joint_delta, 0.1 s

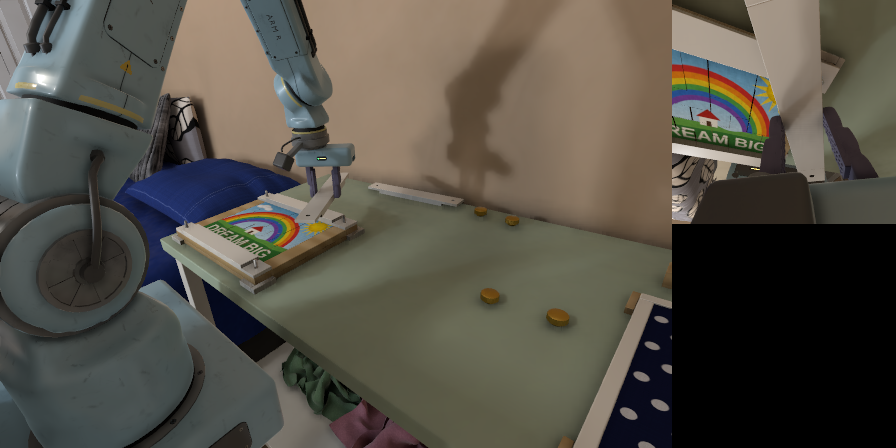R joints -11 30 10 117 -19 40 -13, 479 147 98, 0 0 -100, 51 -86 0, 35. Torso joints 472. Base. Camera 46 -381 341, 60 67 -42, 71 -70 -10

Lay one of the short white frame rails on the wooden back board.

R451464445594560430680490
